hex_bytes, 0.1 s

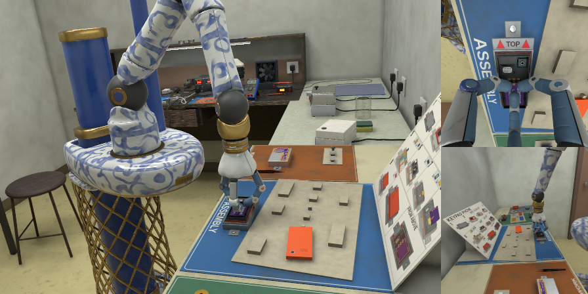R 7 444 834, 0 100 0, 68 0 -73, 12, tips 0 -14 132, 12 7 132, -12 7 132. Base. Camera 474, -3 32 95, 100 10 0

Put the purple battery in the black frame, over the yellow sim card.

8018027D4800800800B168007CB8038298197F77D78167F7800800800
